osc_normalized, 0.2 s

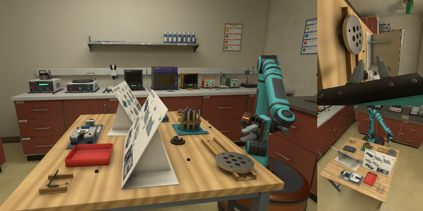R 339 603 949, 85 48 -20, 8 25 97, 33. Base. Camera 587 1414 1262, 15 -96 -23, -99 -15 0

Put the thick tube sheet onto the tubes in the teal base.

[-0.085, 0.153, -0.084, 0.108, 0.055, -0.188, 0.41, 0.000, 0.000, 0.000]
